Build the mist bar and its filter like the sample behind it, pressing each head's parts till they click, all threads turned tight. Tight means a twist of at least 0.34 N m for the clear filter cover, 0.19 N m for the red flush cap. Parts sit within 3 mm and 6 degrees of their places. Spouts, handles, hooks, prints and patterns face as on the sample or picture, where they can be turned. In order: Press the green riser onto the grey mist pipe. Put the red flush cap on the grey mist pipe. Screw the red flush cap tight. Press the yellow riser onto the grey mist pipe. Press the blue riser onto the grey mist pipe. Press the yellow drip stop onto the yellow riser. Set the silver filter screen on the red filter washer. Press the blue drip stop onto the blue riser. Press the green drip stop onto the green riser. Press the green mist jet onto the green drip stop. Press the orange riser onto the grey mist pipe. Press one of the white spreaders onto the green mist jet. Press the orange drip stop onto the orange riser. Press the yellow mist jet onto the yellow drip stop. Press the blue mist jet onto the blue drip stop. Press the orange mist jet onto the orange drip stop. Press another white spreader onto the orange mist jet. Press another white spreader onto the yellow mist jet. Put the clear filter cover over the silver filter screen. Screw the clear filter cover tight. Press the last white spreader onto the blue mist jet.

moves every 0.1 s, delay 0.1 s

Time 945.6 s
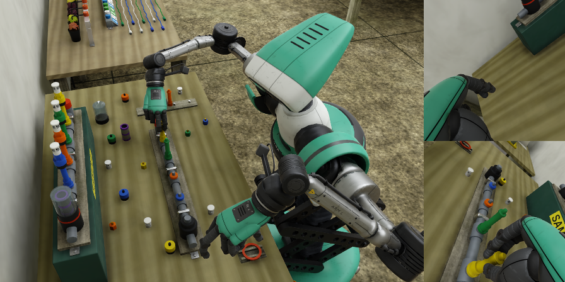C542 R459725517498600491509492401005t515537624i524556625m506558625r489543556l478542551e514687602 L510684371501600499597500524096t515512623i524395624m506394625r490460566l479461559e600685365

R500507500t503523490i497488495m499488493
R500513500t503524490
R500517501m500488494
R500519501t503524490m501489495
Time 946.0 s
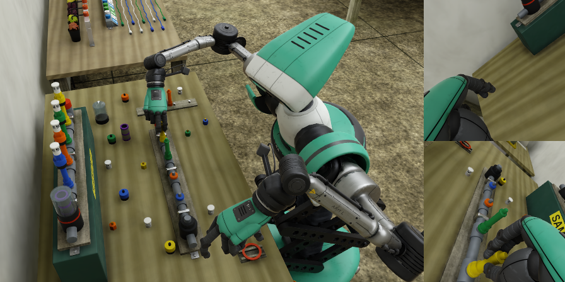C542 R459726517497600491509491401003t515538624i524555625m505557624r489543556l478542551e514687602 L510683371500600499597500524096t515512623i524395624m506394625r490460566l479461559e600685365

R499518500
R499518500
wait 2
R500510500
R500502500e499494497
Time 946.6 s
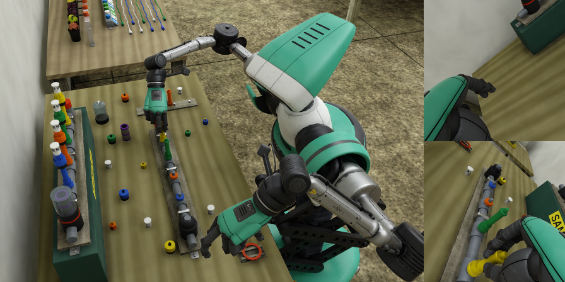C542 R459726517496599491509491401003t516538624i524555625m506558624r489543556l478542551e514687602 L510684371500600499597500524096t515512623i524395624m506394625r490460566l479461559e600686365

R500498500e499494498
R500496500
R500495499
R500496499
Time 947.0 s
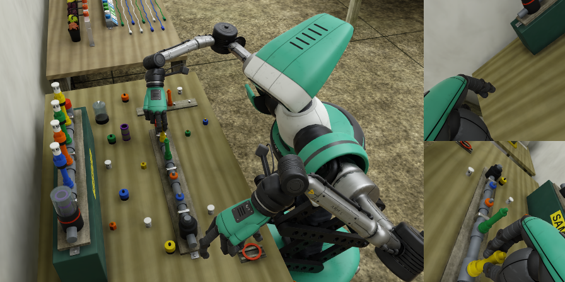C542 R459725517498600492509492401004t516538624i524556625m507558625r489543556l478542551e514686602 L510684371501600499597500524096t515512623i524395624m506394625r490460566l479461559e600685365

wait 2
R500498499500500500500t501518493i497490496m499490496
R500499500t500506498i499497499m500497499
Rt500499500i500501500m500501500
Rt500499500i500501500m500502500
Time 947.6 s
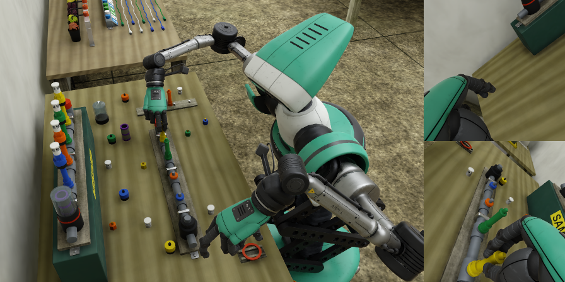C542 R459725517498600492509492401006t516537624i525557626m507559625r489543556l478542551e514686602 L510683371501600499597500524096t515512623i524395624m506394625r490460566l479461559e600685365

R500498500t500498500i500502500m500502500
R501496500t500498500i500502500m500502500
R501489500t500494500i500506500m500506500r500499501l500499501
R500482500t499489500i499511500m500511500r500499502l500500503
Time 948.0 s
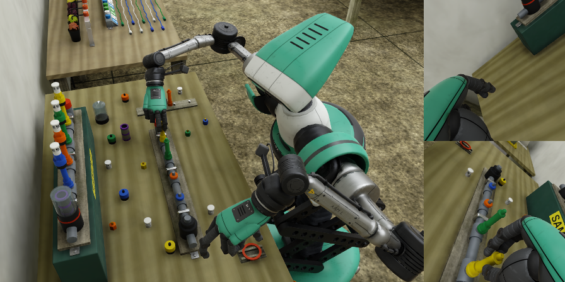C542 R459724517498600492509492401011t516534624i525560626m507561625r489543556l478542551e514686602 L510684371501600499597500524096t515512623i524395624m506394625r490460566l479461559e600685365

R499474502t499488500i499511500r500498506l500499504
R499470507m500506500r500499504l501498506
R496475520r501498504
R492484533501500499500r501498504l501499502
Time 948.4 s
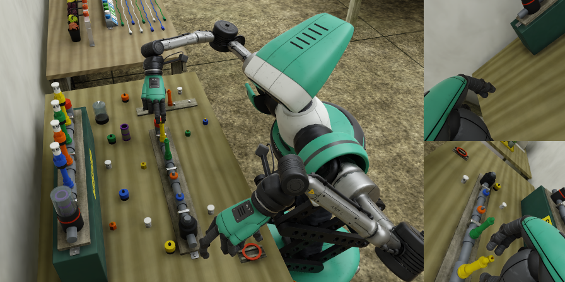C542 R458713519498600492509492401034t515523624i524571626m507572625r490541561l478540556e514684601 L510684371501600499597500524096t515512623i524395624m506394625r490460566l479461559e600685365

R489494544502500499500l500500502
R488500549r500500502l500500502e510505507
R488505551r500500502
R488507550502500499500r499501502l501499501
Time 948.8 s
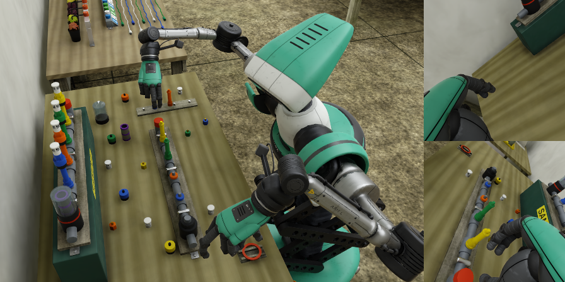C542 R454711538499600493509493401035t515522624i524571626m507572625r491539564l478540559e517686604 L510684371501600499597500524096t515512623i524395624m506394625r490460566l479461559e600685365

R488511550
R487514549
R487516548502500500500
R489517545
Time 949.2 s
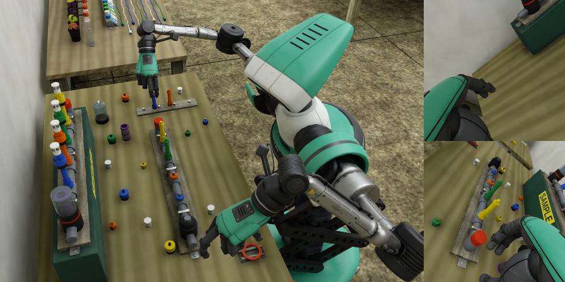C542 R449716559500600495509495401035t515522624i524571626m507572625r490540566l479539560e520689606 L510684371501600499597500524096t515512623i524395624m506394625r490460566l479461559e600685365

R491516538502500500500
R492515531
R494512522e498498497
R496509515501500499500e498496498
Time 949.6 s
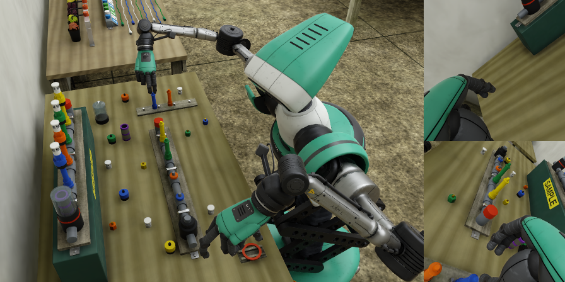C542 R445723575500600496509496400035t515522624i524571626m507572625r490540566l479539560e519690606 L510684371501600499597500524096t515512623i524395624m506394625r490460566l479461559e600685365

R498504507
R500502502501500500500
hold
R500499500
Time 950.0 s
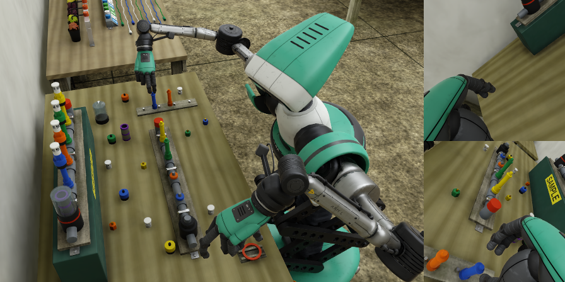C542 R445724577501600497509497400035t515522624i524571626m507572625r490540566l479539560e519690606 L510684371501600499597500524096t515512623i524395624m506394625r490460566l479461559e600685365

R500501500t500502500i500496500m500497500
R500510500t500505500i500494500m500495500
R501520500i500494500m500495500
R500525500t500504500i500494500m500495500
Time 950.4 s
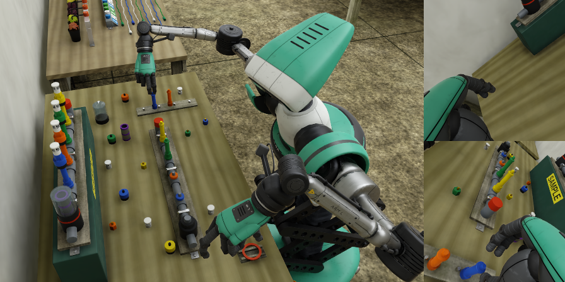C542 R445727577501600497509497400028t515525624i524567626m507568625r490540566l479539560e519690606 L510684371501600499597500524096t515512623i524395624m506394625r490460566l479461559e600685365

R500524500t500504500i500494500m500495500
R500519500i500494500m500495500
R500512500t500504500i500493500m500494500
R500505500t500504500i500493500m500494500
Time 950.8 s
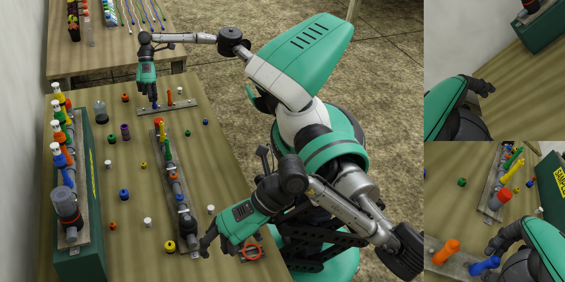C542 R445736577501600497509497400018t515529624i524560626m507562626r490540566l479539560e520693607 L510684371501600499597500524096t515512623i524395624m506394625r490460566l479461559e600685365

Rt500504500i500493500m500494500
Rt500504500i500493499m500494499
Rt500499500i500498499m500494500
Rm500495500
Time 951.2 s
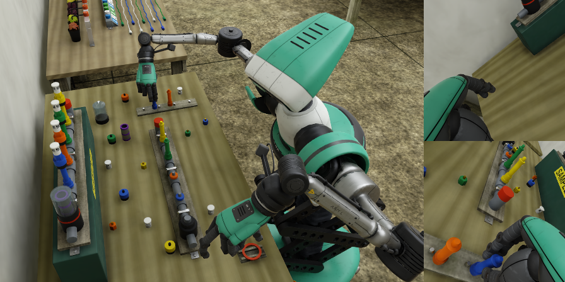C542 R445737577501600497509497400008t515531625i525554626m507555625r490540566l479539560e520693607 L510684371501600499597500524096t515512623i524395624m506394625r490460566l479461559e600685365

Rt501507498i499496498m499499499
Rt502515496i498493498m499498497r500501498l500501498
Rt502517495i498492498m499497497r500500497l501500497
R500498500t502514496
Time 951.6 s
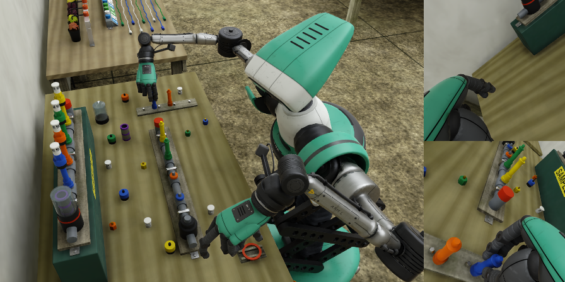C542 R445737577501600497509497400006t515533624i524553626m506554625r490540565l479539559e520693607 L510684371501600499597500524096t515512623i524395624m506394625r490460566l479461559e600685365

R500491499i498491497m500495498r500500497l501501497
R500482495r500500497l501500497
R499476483
R498474470i497492497r500500497l500500498
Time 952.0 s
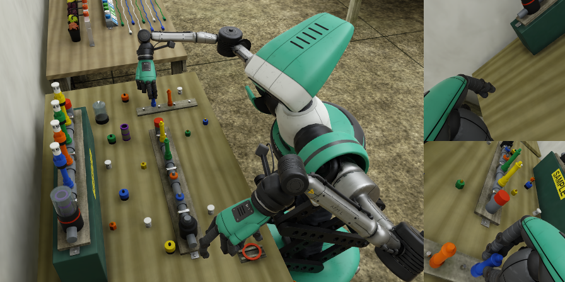C542 R444732575501600497509497400005t514533624i525553626m506554625r490540561l479540555e520692607 L510684371501600499597500524096t515512623i524395624m506394625r490460566l479461559e600685365

R497475458
R497477451r500501497l500500498e489487490
R498478448e488485489
R500478448r500501498l500501498e487484488
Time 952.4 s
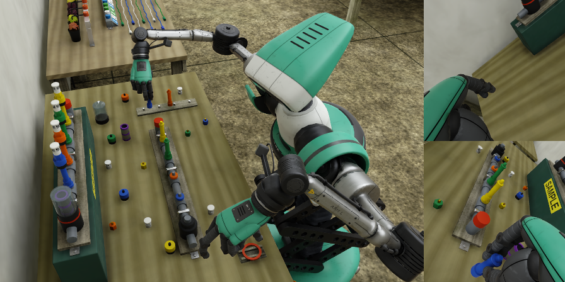C542 R443722558501600498509498400006t514533624i524553626m506554625r490540558l479540553e516688604 L510684371501600499597500524096t515512623i524395624m506394625r490460566l479461559e600685365

R502480447
R503482446r500501499
R506489445r500501499l500501499
R507496445t503515495i497490496m499494497e487489485
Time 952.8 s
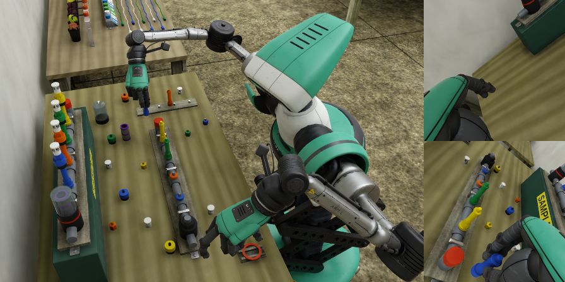C542 R443715535501600498509498400006t514533624i524553626m506554625r490541557l478541551e510682598 L510684371501600499597500524096t515512623i524395624m506394625r490460566l479461559e600685365

R509499445t503517495m499493497r499501499e488489485
R511500445499500501500t503518494i497489495m499493496r499502499e488489484
R513501445e487490482
R515501446e487489480
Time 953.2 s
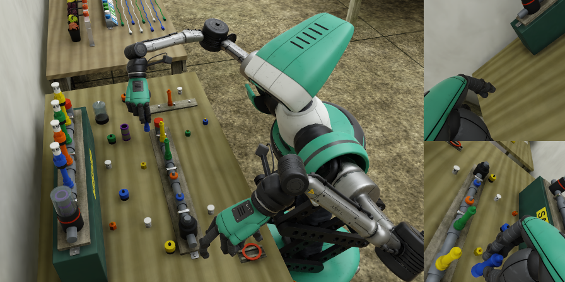C542 R447714512500600498509498400005t514533624i524553626m505553625r490543556l478541551e504677592 L510684371501600499597500524096t515512623i524395624m506394625r490460566l479461559e600685365

R517501446e488488479
R519500446
R521500447
R523501449e489489474
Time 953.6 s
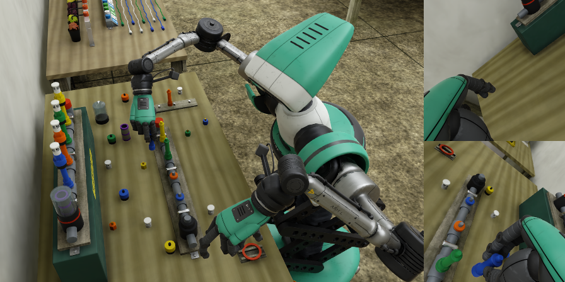C542 R454715489500600498509498400005t514533624i524553626m505553624r490543556l478541551e499672582 L510684371501600499597500524096t515512623i524395624m506394625r490460566l479461559e600685365

R525501450e491487473
R527501450e493485471
R528499451e494485469
R528500454e495487469
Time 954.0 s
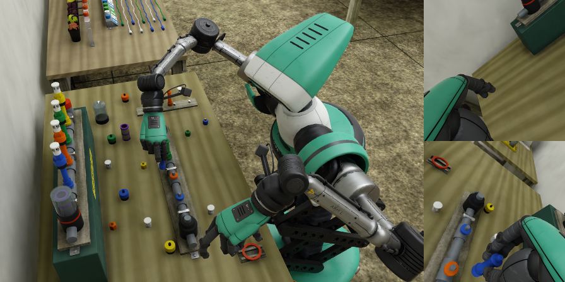C542 R466715465500600498509498400005t514533624i524553626m505553624r490543556l478541551e494665567 L510684371501600499597500524096t515512623i524395624m506394625r490460566l479461559e600685365

R526503460e497489473
R522506468
R516508478
R509509487t503512497i498491497m501496499
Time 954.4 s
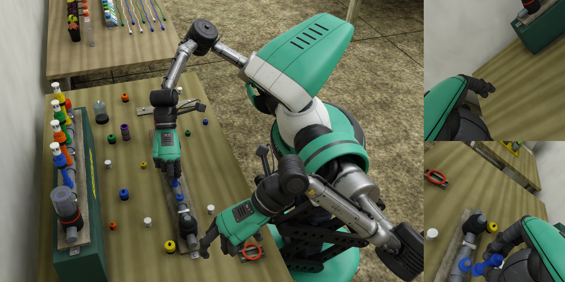C542 R474717452500600498509498400005t514533624i524553626m505553624r490543556l478541551e493662558 L510684371501600499597500524096t515512623i524395624m506394625r490460566l479461559e600685365

R504506495
Rt503513496
R500500500m500495497
hold
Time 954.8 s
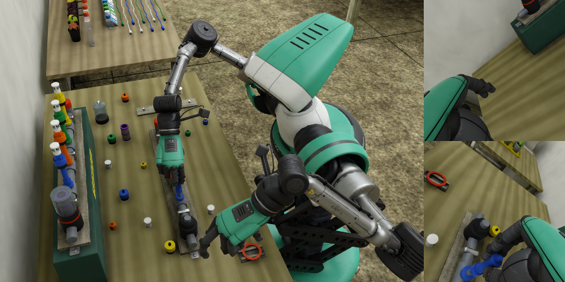C542 R476719450500600497509497400005t514533624i525552626m507554625r490543556l478541551e492662555 L510684371501600499597500524096t515512623i524395624m506394625r490460566l479461559e600685365

hold
hold
R500504502499500498500
R499508503499500496500
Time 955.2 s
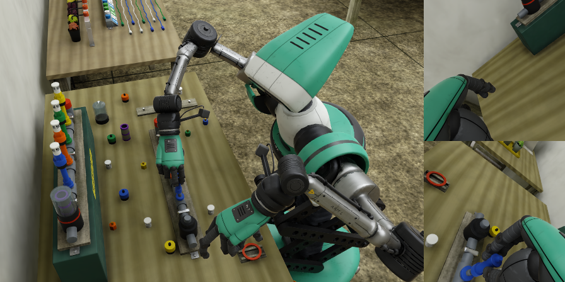C542 R476719450500600497509497400005t514533624i525552626m507554625r490543556l478541551e492662555 L510684371501600499597500524096t515512623i524395624m506394625r490460566l479461559e600685365

R499509502499500496500
R499508501
R500509500t504513496
R501510500
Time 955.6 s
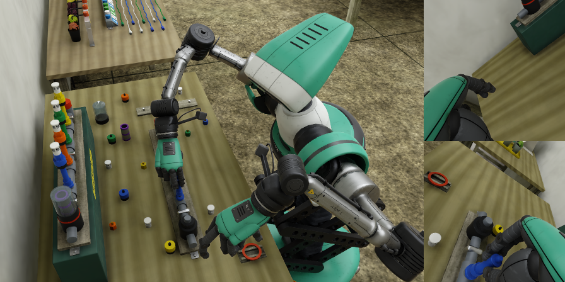C542 R475723450504600496509495400005t514533624i525552626m507554625r490543556l478541551e490666556 L510684371501600499597500524096t515512623i524395624m506394625r490460566l479461559e600685365

hold
R500502500
Rt504515495i496490496
Rt504517494i496489495m499494497
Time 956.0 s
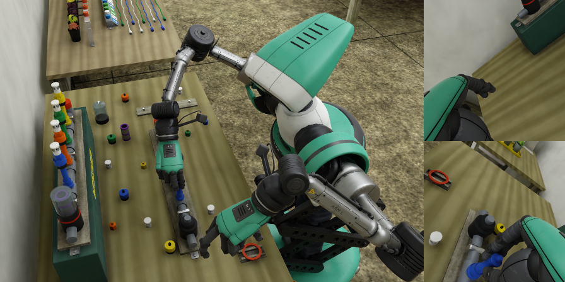C542 R476725450504600496508495400005t514533624i525552626m507554625r490543556l478541551e490667556 L510684371501600499597500524096t515512623i524395624m506394625r490460566l479461559e600685365

R500503501t505522492i496487494m499492496
R500508501t505525490i496485493m499490495e500500500
R500513500e499501498
R500517500e498503497
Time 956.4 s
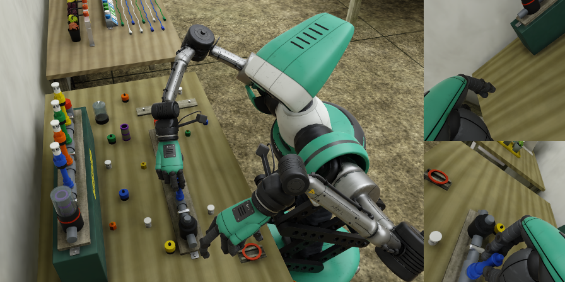C542 R476725450504600495508495400003t515534624i526551625m507554624r490543556l478541551e490666556 L510684371501600499597500524096t515512623i524395624m506394625r490460566l479461559e600685365

R500520501t503524491i494489495
R500519501
hold
hold
R500510500
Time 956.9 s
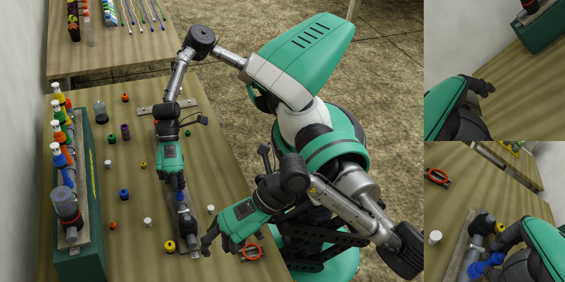C542 R476726450503600494508494401003t514535623i525551625m506554624r490543556l478541551e490666556 L510683371500600499597500524096t515512623i524395624m506394625r490460566l479461559e600685365

R500502500
R500498499
R500496499
R500496499
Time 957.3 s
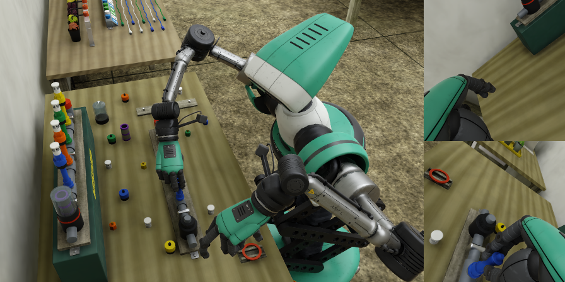C542 R476725451504600496509496400003t514535623i525552626m506555625r490543556l478541551e490667556 L510684371501600499597500524096t515512623i524395624m506394625r490460566l479461559e600686365

R500496499m499488494
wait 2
R500498499t502512496i497493497m499494497
R500499499t500500499i500499500m500500499
Rt500499500i500501500m500501500
Rt500499500i500502500m501502500
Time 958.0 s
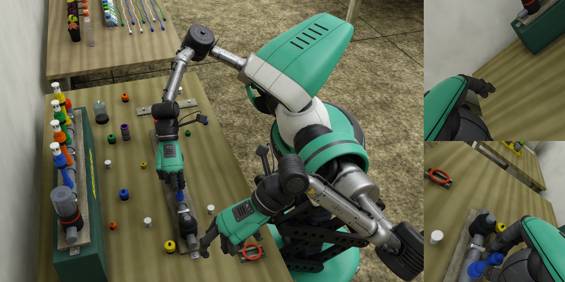C542 R476725451504600496509496400005t514534624i526553626m506555625r490543556l478541551e490666556 L510683371501600499597500524096t515512623i524395624m506394625r490460566l479461559e600685365

R500498499t500499500i500502499m500503500
R500496500t500498500i500503500m500503500
R500489500t501492500i500513500m500509500r500498504l500499503
R501482500t501486500i500516500m500514500r500499503e504492499
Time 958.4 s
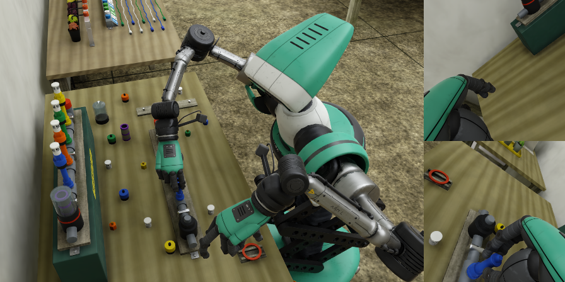C542 R476724450504600496509496400011t514531624i526556626m506559625r490543556l478541551e490666556 L510684371501600499597500524096t515512623i524395624m506394625r490460566l479461559e600685365

R503475498t501483500i499519499m500518500r500498507l501498506e506488498
R507472495t500482500i498518499m500518500r500500504l501499504
R517480487t500484500i498517500m500516500r500500504l501500502
R526493480501500501500t500491500m500511500r500500502l500500502
